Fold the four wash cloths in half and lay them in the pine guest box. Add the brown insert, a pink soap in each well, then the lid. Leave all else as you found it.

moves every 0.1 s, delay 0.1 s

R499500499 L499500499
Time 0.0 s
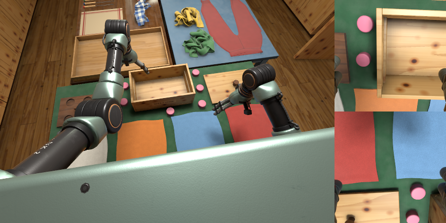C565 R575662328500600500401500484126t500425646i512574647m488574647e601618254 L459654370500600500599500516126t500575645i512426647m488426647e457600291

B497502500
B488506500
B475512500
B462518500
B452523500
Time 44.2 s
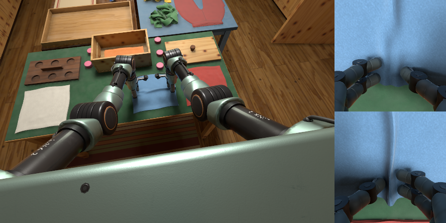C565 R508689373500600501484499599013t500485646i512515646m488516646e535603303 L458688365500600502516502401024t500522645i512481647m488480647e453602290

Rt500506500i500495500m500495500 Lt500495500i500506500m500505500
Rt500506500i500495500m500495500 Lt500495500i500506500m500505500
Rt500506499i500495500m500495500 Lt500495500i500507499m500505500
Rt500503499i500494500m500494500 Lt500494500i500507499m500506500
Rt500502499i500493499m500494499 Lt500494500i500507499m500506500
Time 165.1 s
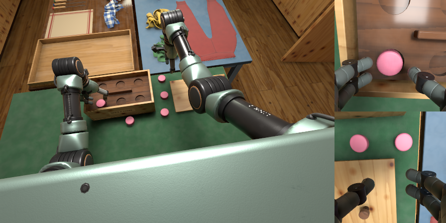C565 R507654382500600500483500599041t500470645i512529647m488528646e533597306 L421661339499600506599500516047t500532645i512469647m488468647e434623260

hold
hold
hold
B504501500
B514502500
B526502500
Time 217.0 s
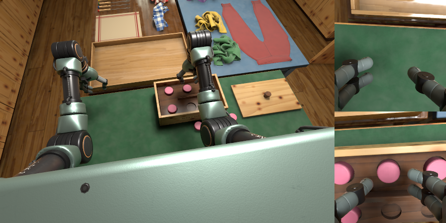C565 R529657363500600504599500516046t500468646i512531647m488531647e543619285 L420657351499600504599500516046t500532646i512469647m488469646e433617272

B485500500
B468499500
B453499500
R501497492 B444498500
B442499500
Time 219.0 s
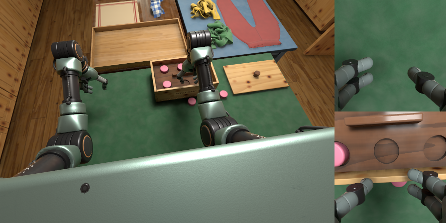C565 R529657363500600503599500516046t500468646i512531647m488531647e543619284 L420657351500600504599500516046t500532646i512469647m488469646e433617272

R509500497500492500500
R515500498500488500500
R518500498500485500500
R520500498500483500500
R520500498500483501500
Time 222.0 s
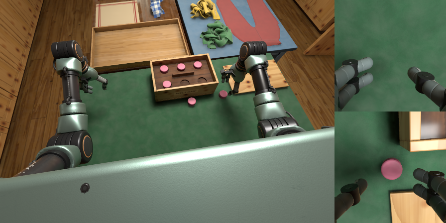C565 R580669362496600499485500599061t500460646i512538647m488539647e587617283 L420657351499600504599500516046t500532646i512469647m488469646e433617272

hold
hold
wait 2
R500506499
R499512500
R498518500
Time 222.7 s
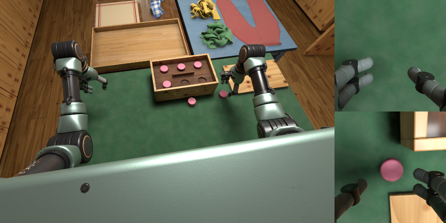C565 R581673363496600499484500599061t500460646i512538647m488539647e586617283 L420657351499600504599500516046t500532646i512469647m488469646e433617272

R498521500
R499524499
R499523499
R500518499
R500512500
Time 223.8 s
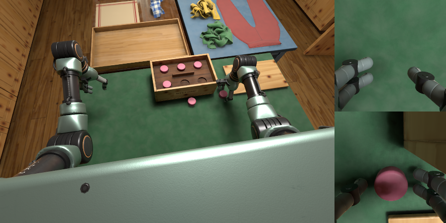C565 R580687363496600499484500599061t500460646i512538647m488539647e582618284 L420657351499600504599500516046t500532646i512469647m488469646e433617272

Rt500505500i500495500m500495500
Rt500505500i500495500m500495500
Rt500505500i500495500m500495500
Rt500505500i500495500m500495500
Rt500505500i500495500m500495500
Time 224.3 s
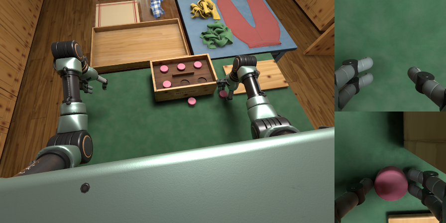C565 R580687363496600499484500599045t500469646i512531647m488531647e582618284 L420657351499600504599500516046t500532646i512469647m488469646e433617272

Rt500505500i500495500m500495500
Rt500505500i500495500m500495500
Rt500501500i500495500m500499500
Rt500501500i500499500m500499500
Rt500505499i500498499m500496499
Rt500508498i500496499m500494499
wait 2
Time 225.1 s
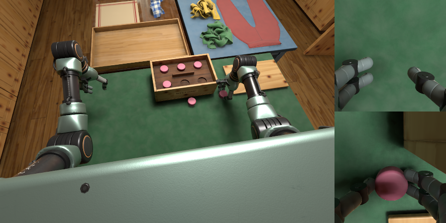C565 R580687363496600499484500599036t500473646i512525647m488527647e582618284 L420657351499600504599500516046t500532646i512469647m488469646e433617272

Rm500494498
hold
Ri500495499
hold
R500496499
R500488499
R500478499
R500471499
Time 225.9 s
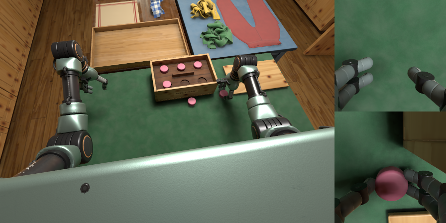C565 R580685363496600499484500599036t500473646i512525647m488527647e583618284 L420657351499600504599500516046t500532646i512469647m488469646e433617272

R501469499
R501471499
R499474499500504500500
R498475500500511500500
R496477501499516500500
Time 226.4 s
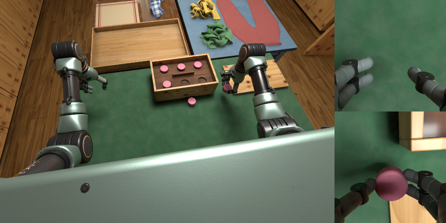C565 R580670363496600500486500599036t500473646i512525647m488527647e587617283 L420657351499600504599500516046t500532646i512469647m488469646e433617272

R494478502500517500500
R492480503500517500500
R491483503500517500500
R490487503500518500500
R490493503500518500500
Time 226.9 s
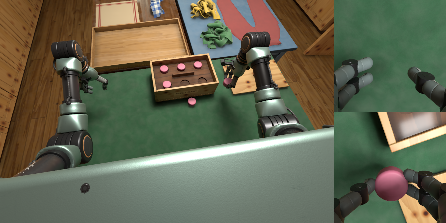C565 R577659364496600501515500599036t500473646i512525647m488527647e586616286 L420657351499600504599500516046t500532646i512469647m488469646e433617272

R490497503500518500500
R489499504500517500500
R488500504500517500500
R487500505500517500500
R485500505500517500500
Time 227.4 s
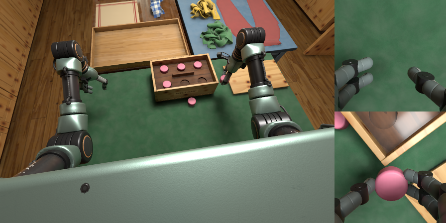C565 R572657367496600502545500589036t500473646i512525647m488527647e582616288 L420657351499600504599500516046t500532646i512469647m488469646e433617272

R484499506500517500500
R484500506500517500500
R484500507500517500500
R484500507501517500500
R483500506501518500500
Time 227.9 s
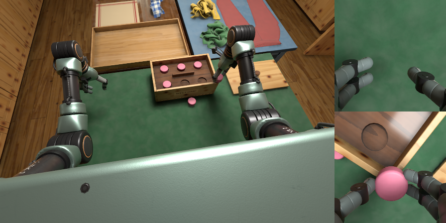C565 R565657370497600502567500574036t500473646i512525647m488527647e574616291 L420657351499600504599500516046t500532646i512469647m488469646e433617272

R484500505500518500500
R484499506500517500500
R485500505500517500500
R485500504500517500500
R485502504501517500500
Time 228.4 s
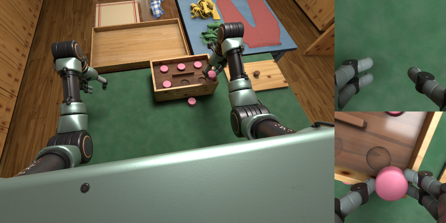C565 R556657374498600503588500547036t500473646i512525647m488527647e566615294 L420657351499600504599500516046t500532646i512469647m488469646e433617272

R486505503501517500500
R487510501500516500500
R491516501500514500500
R495520500500509500500
R498520499
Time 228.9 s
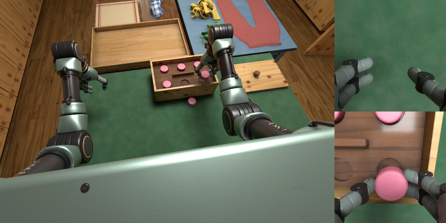C565 R550661376499600504598500520036t500473646i512525647m488527647e560615295 L420657351499600504599500516046t500532646i512469647m488469646e433617272

R500514499
hold
hold
hold
hold
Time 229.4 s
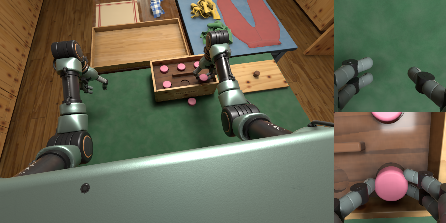C565 R549667376499600504599500517036t500473646i512525647m488527647e560615294 L420657351499600504599500516046t500532646i512469647m488469646e433617272

R500503499
R500506499500501500500
R500508499
R500507499
R500507499
R500507499
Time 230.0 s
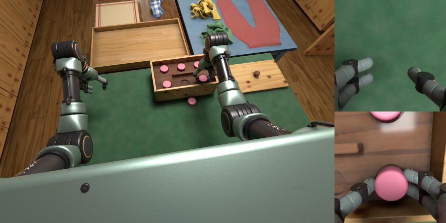C565 R549669376499600504599500516036t500473646i512525647m488527647e560615294 L420657351499600504599500516046t500532646i512469647m488469646e433617272

hold
hold
hold
Rt500503499i500498499m500497500
Rt500499500i500499500m500499500
Rt500499500i500502500m500502500
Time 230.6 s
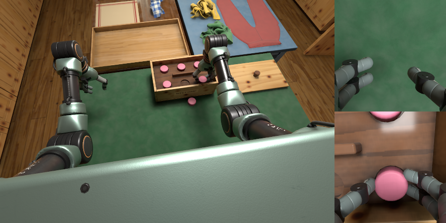C565 R549671376499600504599500516036t500473646i512525647m488527647e560615294 L420657351499600504599500516046t500532646i512469647m488469646e433617272

Rt500498500i500503500m500503500
Rt500497500i500504500m500504500
Rt500496500i500504500m500504500
hold
Rt500499500
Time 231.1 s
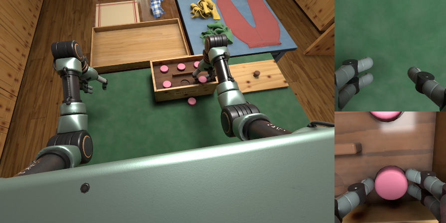C565 R549671376499600504599500516044t500469646i512529647m488531647e560615294 L420657351499600504599500516046t500532646i512469647m488469646e433617272

Ri500502500m500499500
Ri500501500
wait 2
R500495499
R500486499
R500479499
R501476499
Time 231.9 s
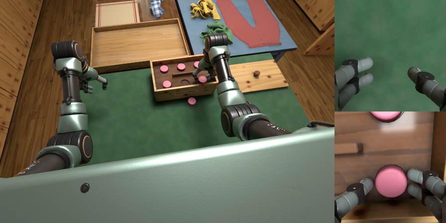C565 R549668376499600504599500516046t500468646i512531647m488531647e560615294 L420657351499600504599500516046t500532646i512469647m488469646e433617272

R501481499
hold
R500498499
hold
hold
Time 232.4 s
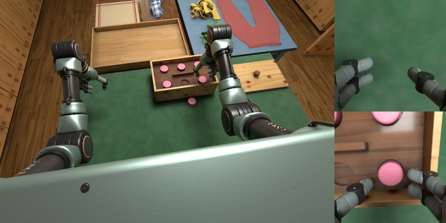C565 R549661376499600504599500516046t500468646i512531647m488531647e560615295 L420657351499600504599500516046t500532646i512469647m488469646e433617272

R497497494t500492500i500508500m500508500
R494494489
R490494482
R488496477
R485499472
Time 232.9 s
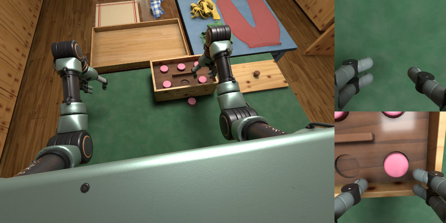C565 R546658371499600504599500516061t500460646i512538647m488538647e559617292 L420657351499600504599500516046t500532646i512469647m488469646e433617272

R485501469
R484502469
R485502470
R487503475
R491505480
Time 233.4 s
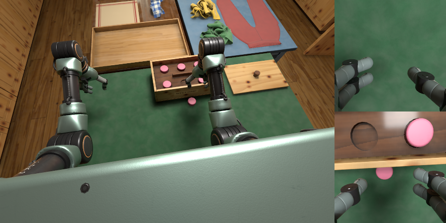C565 R539659356499600504599500516062t500460646i512539647m488539647e552623279 L420657351499600504599500516046t500532646i512469647m488469646e433617272

R494509487
R497514493
R498522497
R499528498
R499526498
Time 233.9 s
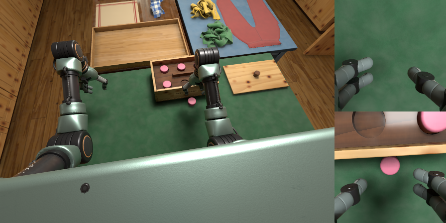C565 R536666352500600504599500516062t500460646i512539647m488539647e549625273 L420657351499600504599500516046t500532646i512469647m488469646e433617272

R500521498
R500511499
hold
hold
hold
R500506500
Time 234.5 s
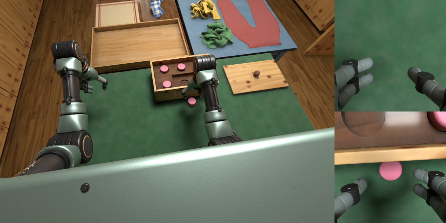C565 R536673351499600504599500516062t500460646i512539647m488539647e549626271 L420657351499600504599500516046t500532646i512469647m488469646e433617272

R500512500
R501518501
R501521501
R500523500
R500523499
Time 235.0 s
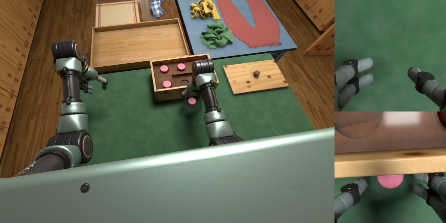C565 R536680352500600504599500516062t500460646i512539647m488539647e550626271 L420657351499600504599500516046t500532646i512469647m488469646e433617272

R500519499
R500513499
R500507499
hold
hold
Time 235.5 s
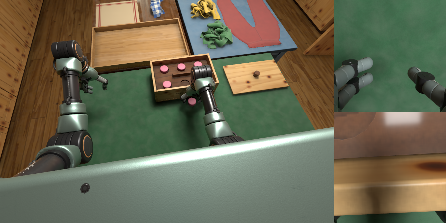C565 R536687352499600504599500516062t500460646i512539647m488539647e550626271 L420657351499600504599500516046t500532646i512469647m488469646e433617272

hold
Rt500505500i500495500m500495500
hold
Rt500505500i500495500m500495500
Rt500505500i500495500m500495500
Rt500506500i500495500m500495500
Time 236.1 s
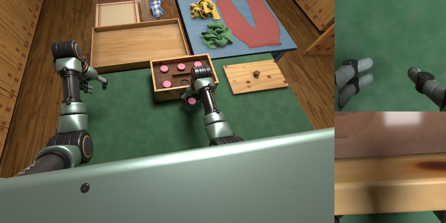C565 R536687352499600504599500516052t500465646i512534647m488534647e551626271 L420657351499600504599500516046t500532646i512469647m488469646e433617272

Rt500506500i500495500m500495500
Rt500506500i500494500m500495500
Rt500506500i500494500m500495500
Rt500506500i500494500m500495500
Rt500501500i500498500m500499500
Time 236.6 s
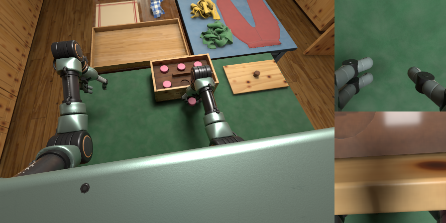C565 R536687352499600504599500516037t500473646i512526647m488528647e551626271 L420657351499600504599500516046t500532646i512469647m488469646e433617272

Rt500505498i500497499m500497499
Rt500507497i500495498m500495498
hold
Rt500507498m500494499
hold
hold
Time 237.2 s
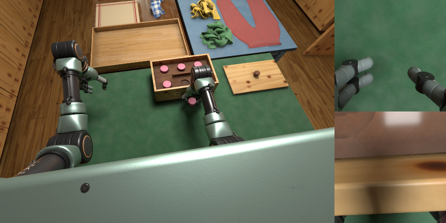C565 R536687352499600504599500516036t500474645i512526647m488527646e551626271 L420657351499600504599500516046t500532646i512469647m488469646e433617272

R501495499
R501489499
R500482498
R500478498
R500475498
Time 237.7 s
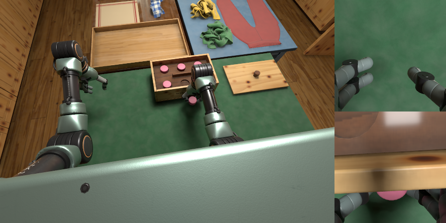C565 R536683352499600504599500516035t500474645i512526647m488527647e550626271 L420657351499600504599500516046t500532646i512469647m488469646e433617272

R500475498
R500475499
R500474500
R500472501
R499471503
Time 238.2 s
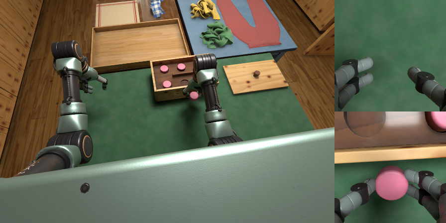C565 R536670352499600504599500516035t500474645i512526647m488527647e549625271 L420657351499600504599500516046t500532646i512469647m488469646e433617272

R498474504
R497480506
R495488509
R493494513
R491498518
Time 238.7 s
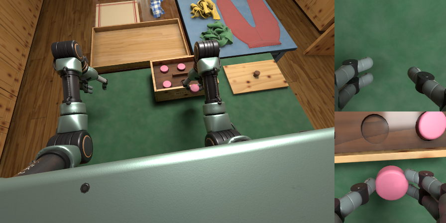C565 R535658355499600504599500516035t500474645i512526647m488527647e547623277 L420657351499600504599500516046t500532646i512469647m488469646e433617272

R488499523
R487499525
R487500525
R489503522
R491508518
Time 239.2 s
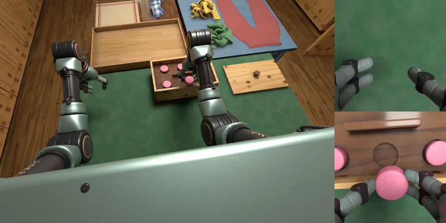C565 R529657365500600504599500516035t500474645i512526647m488527647e544617288 L420657351499600504599500516046t500532646i512469647m488469646e433617272

R495515511
R498521505
R500520501
R500514500
R500508499
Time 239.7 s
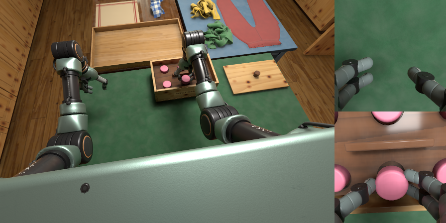C565 R526665372500600504599500516035t500474645i512525647m488527647e543614292 L420657351500600504599500516046t500532646i512469647m488469646e433617272

hold
hold
hold
R501503499
R501505499
R501507498
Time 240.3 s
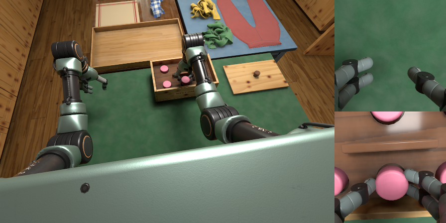C565 R526667372499600504599500516035t500474645i512525647m488527647e543615292 L420657351500600504599500516046t500532646i512469647m488469646e433617272

R500507498
R500507498
R500506499
R501504499
R501502499
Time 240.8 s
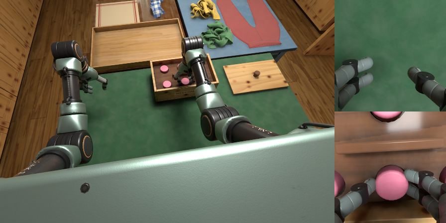C565 R526670372499600504599500516035t500474645i512525647m488527647e543615291 L420657351499600504599500516046t500532646i512469647m488469646e433617272

hold
hold
Rt500503499i500498499m500497499
Rt500500501i500499500m500499500
Rt500498500i500501500m500502500
Rt500498500i500503500m500503500
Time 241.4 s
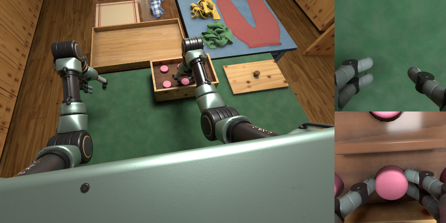C565 R526671372499600504599500516037t500472646i512526646m488528647e544615291 L420657351500600504599500516046t500532646i512469647m488469646e433617272

Rt500497499i500504500m500504500
Rt500497500i500504500
Rt500497500m500501500
hold
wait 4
R500495499
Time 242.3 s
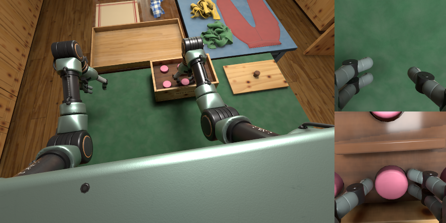C565 R526671372499600504599500516046t500468646i512531647m488531647e544615291 L420657351500600504599500516046t500532646i512469647m488469646e433617272

R500486499
R500479500
R501476500
R502477503
R503477506
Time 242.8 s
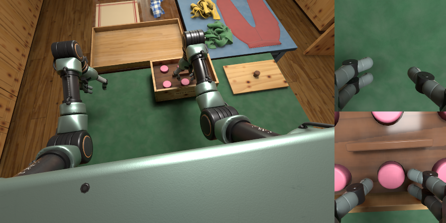C565 R526662372499600504599500516046t500468646i512531647m488531647e543614292 L420657351500600504599500516046t500532646i512469647m488469646e433617272

R504482507
hold
hold
hold
hold
B502497500
